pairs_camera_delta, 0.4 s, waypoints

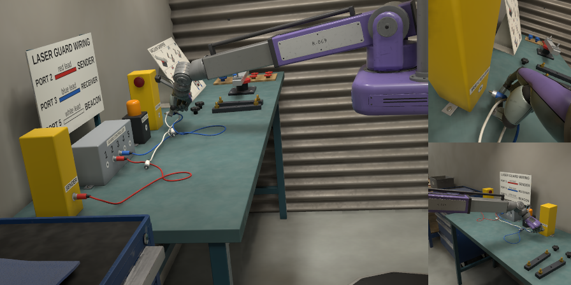R -164 -100 2046, -30 89 33, 14 -30 94, 0, tips 17 37 104, 19 60 104, 7 32 70, -8 28 65, -17 31 56. Base. Camera 527, -11 -95 -29

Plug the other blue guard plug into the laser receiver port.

position x=-5 y=+2 z=+2 rotation rx=+0.5 ry=+0.2 rz=+0.4 grip=+1 thumb thumb_x=+1 thumb_y=+5 thumb_z=-2 index index_x=+1 index_y=-5 index_z=-2 middle middle_x=+0 middle_y=+0 middle_z=+0 ring ring_x=+0 ring_y=+0 ring_z=-1 little little_x=+0 little_y=+0 little_z=+1 | base forward=+0 left=+0 turn_left=+0.0
